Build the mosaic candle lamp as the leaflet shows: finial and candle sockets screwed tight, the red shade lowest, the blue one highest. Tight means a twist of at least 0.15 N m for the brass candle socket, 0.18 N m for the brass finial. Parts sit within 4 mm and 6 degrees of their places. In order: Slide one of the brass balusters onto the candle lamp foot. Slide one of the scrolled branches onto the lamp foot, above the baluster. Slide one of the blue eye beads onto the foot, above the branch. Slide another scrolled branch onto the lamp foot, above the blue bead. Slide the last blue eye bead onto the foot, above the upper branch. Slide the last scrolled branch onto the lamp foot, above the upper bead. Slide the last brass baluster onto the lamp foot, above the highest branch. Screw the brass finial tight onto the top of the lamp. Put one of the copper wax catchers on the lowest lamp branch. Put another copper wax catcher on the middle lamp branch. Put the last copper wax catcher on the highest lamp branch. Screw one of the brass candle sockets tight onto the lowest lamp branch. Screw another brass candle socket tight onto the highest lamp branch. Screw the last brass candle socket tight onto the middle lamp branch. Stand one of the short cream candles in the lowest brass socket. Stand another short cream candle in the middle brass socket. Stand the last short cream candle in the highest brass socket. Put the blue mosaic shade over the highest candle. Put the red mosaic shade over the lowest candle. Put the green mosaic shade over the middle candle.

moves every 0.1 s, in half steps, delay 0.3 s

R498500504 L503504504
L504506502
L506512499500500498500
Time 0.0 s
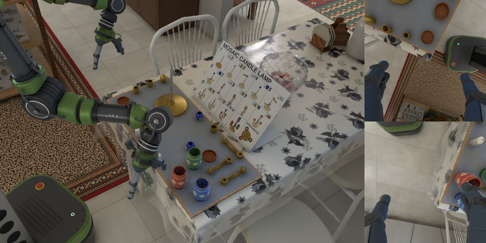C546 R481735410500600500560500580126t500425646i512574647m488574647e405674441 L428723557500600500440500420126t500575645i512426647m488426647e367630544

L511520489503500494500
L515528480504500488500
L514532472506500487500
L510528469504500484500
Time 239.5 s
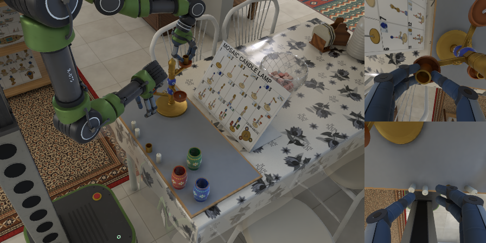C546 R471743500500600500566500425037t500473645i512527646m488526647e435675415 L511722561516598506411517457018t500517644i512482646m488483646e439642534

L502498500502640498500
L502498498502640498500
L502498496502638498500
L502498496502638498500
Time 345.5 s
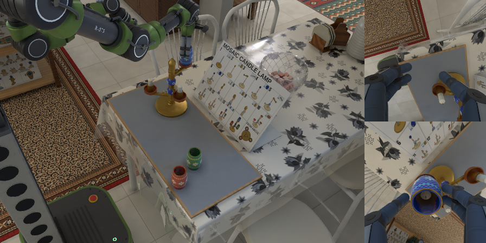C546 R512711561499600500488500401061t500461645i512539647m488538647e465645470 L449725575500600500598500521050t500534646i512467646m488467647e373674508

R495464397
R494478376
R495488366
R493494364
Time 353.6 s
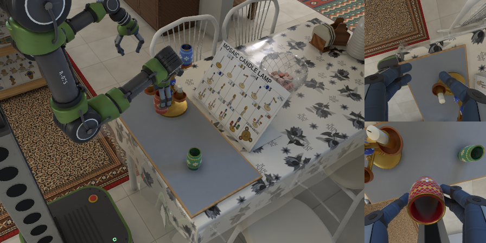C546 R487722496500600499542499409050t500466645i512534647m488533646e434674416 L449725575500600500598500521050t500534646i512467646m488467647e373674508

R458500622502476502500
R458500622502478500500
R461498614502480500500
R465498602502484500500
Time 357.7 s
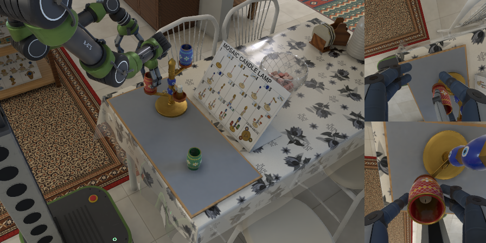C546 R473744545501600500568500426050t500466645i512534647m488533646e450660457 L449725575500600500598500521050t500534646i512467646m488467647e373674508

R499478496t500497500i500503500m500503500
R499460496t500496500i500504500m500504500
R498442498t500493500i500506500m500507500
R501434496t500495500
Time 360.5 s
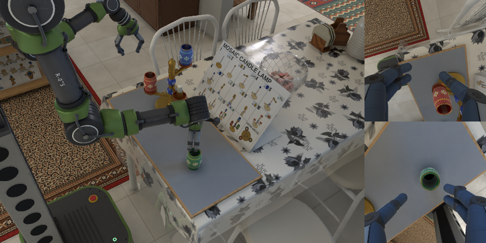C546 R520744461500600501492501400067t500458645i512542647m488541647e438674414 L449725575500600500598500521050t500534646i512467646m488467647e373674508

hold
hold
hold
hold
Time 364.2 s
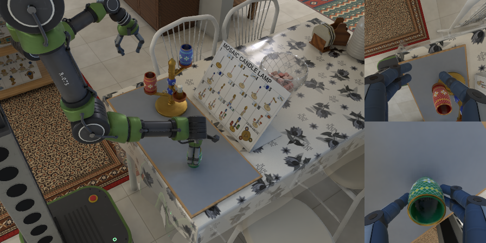C546 R521760458501600500488500401050t500467645i512534646m488533646e442674415 L449725575500600500598500521050t500534646i512467646m488467647e373674508

R493374519500470500500
R491374525500466502500
R488378533500464502500
R483388552500462502500
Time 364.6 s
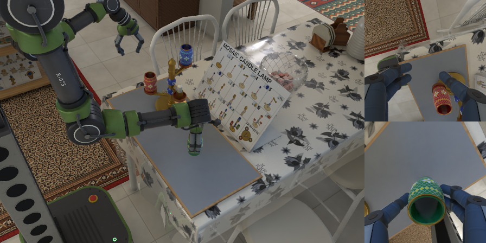C546 R521742461501600500501500400050t500467645i512534646m488533646e439674415 L449725575500600500598500521050t500534646i512467646m488467647e373674508

R479402572500462502500
R472424593500462500500
R466446607500462500500
R463470616500464502500
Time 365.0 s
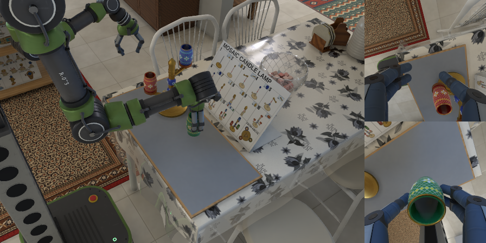C546 R519720466501600500522500402050t500467645i512534646m488533646e442674417 L449725575500600500598500521050t500534646i512467646m488467647e373674508

R462484620500464502500
R462494622502466502500
R462496620502468500500
R463498612502472500500
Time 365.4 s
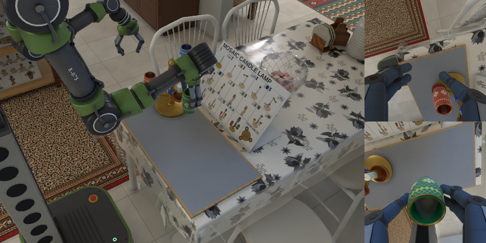C546 R514710484501600500544499410050t500467645i512534646m488533646e449672424 L449725575500600500598500521050t500534646i512467646m488467647e373674508

R467496603502476500500
R473498581502482500500
R480498560502488500500
R488498533
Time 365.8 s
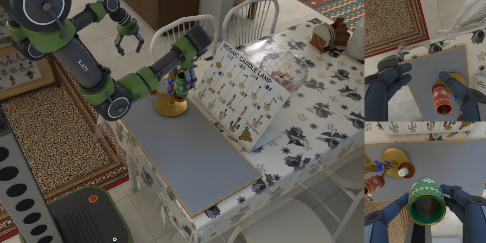C546 R507709506501600499561499421050t500467645i512534646m488533646e455668434 L449725575500600500598500521050t500534646i512467646m488467647e373674508

hold
hold
hold
hold
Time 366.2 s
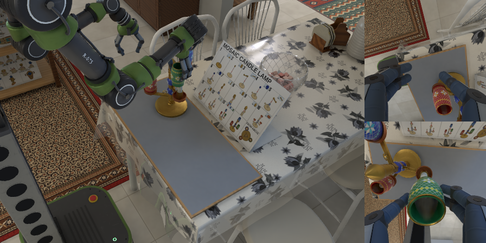C546 R503709518500600500568500426050t500467645i512534646m488533646e457665442 L449725575500600500598500521050t500534646i512467646m488467647e373674508

hold
hold
R499498496
hold
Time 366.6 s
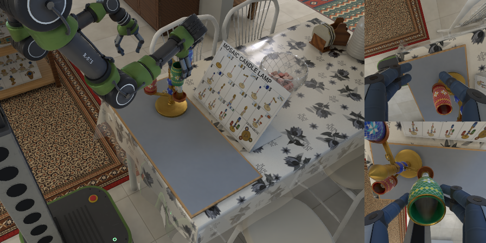C546 R503709519500600500568500426050t500467645i512534646m488533646e457665442 L449725575500600500598500521050t500534646i512467646m488467647e373674508

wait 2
R509504507498500500500
R516510514
R514512514
R507514507
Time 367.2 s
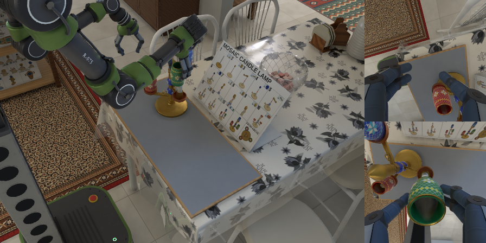C546 R503709518500600500568500426050t500467645i512534646m488533646e457665442 L449725575500600500598500521050t500534646i512467646m488467647e373674508

R502514500
R500514498
R498522498
R498534498
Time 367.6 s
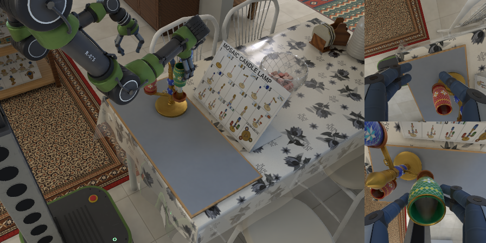C546 R506712521500600499568499426050t500467645i512534646m488533646e459664444 L449725575500600500598500521050t500534646i512467646m488467647e373674508

R498542498
R498546498
R498546498
R498544498
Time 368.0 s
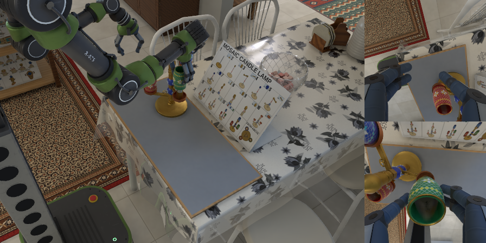C546 R506717521500600499568499426050t500467645i512534646m488533646e459664444 L449725575500600500598500521050t500534646i512467646m488467647e373674508

R498534498
R498524498
R500516498
R498514498
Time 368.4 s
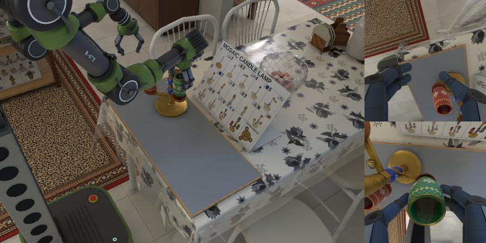C546 R506725521500600499568499426050t500467645i512534646m488533646e459664444 L449725575500600500598500521050t500534646i512467646m488467647e373674508

R498512498
R498512498
R498508498
hold
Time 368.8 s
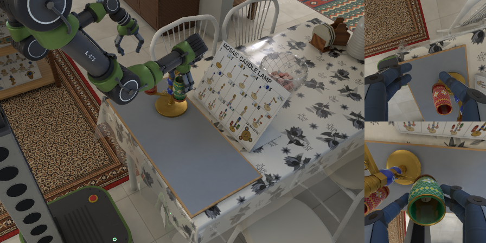C546 R506729521500600499568499426050t500467645i512534646m488533646e459663444 L449725575500600500598500521050t500534646i512467646m488467647e373674508

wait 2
Rt500506499i500495499m500495499
R500498498t500499500i500499500m500499500
Rt500498500i500502500m500502500
R500496498t500497500i500503500m500503500
R498482498t500497500i500504500m500504500
R498464498t500492500i500508500m500508500
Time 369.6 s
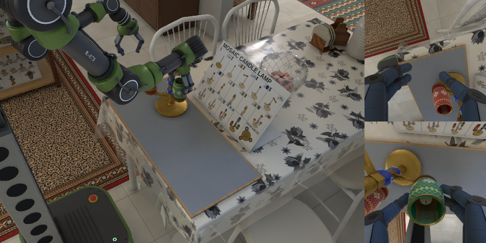C546 R506730521500600499568499426051t500466645i512534646m488534646e459663444 L449725575500600500598500521050t500534646i512467646m488467647e373674508

R498450498t500487500i500512500m500513500
R497444496m500511500
R490446487
R479452473
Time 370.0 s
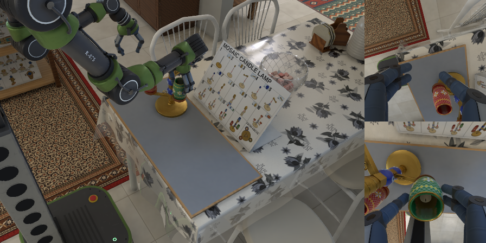C546 R506728521501600499568499426059t500462645i512538647m488538647e459663444 L449725575500600500598500521050t500534646i512467646m488467647e373674508

R464470449
R451488429
R439504413
R435512407
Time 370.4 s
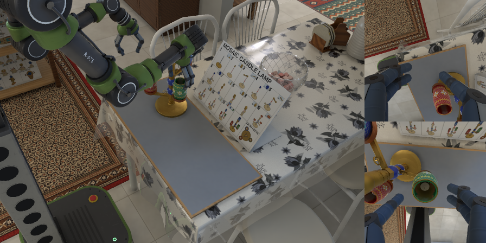C546 R504719519501600500568499426080t500451645i512548647m488548647e457665442 L449725575500600500598500521050t500534646i512467646m488467647e373674508

R439514411
R446514420
R456512438
R468508453
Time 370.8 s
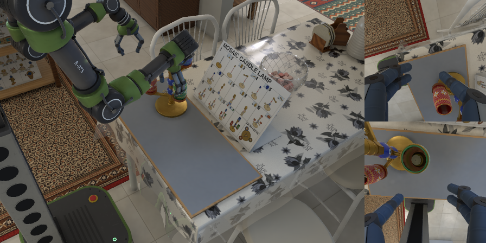C546 R495718505501600500568499426080t500451645i512548646m488548647e447671430 L449725575500600500598500521050t500534646i512467646m488467647e373674508

R482504471
R492502487
R497500496
hold
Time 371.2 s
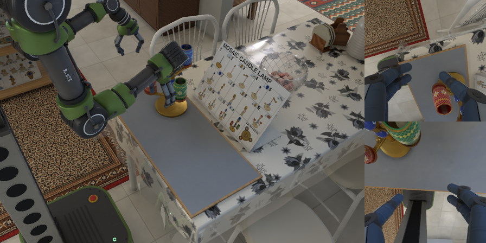C546 R487720493501600500568499426080t500451645i512548646m488548647e438674420 L449725575500600500598500521050t500534646i512467646m488467647e373674508

hold
hold
hold
hold
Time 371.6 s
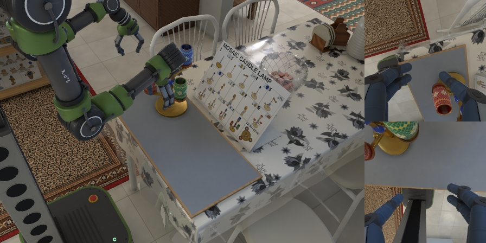C546 R486720492500600499568499426080t500451645i512548646m488548647e437674418 L449725575500600500598500521050t500534646i512467646m488467647e373674508

hold
hold
hold
hold
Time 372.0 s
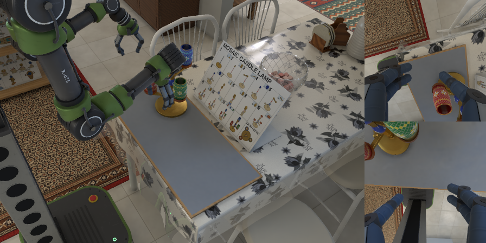C546 R486720492500600499568499426080t500451645i512548646m488548647e437674418 L449725575500600500598500521050t500534646i512467646m488467647e373674508

hold
hold
hold
hold
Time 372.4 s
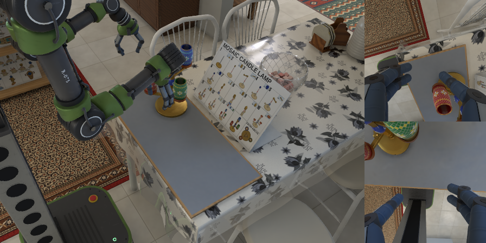C546 R486720492500600499568499426080t500451645i512548646m488548647e437674418 L449725575500600500598500521050t500534646i512467646m488467647e373674508

done
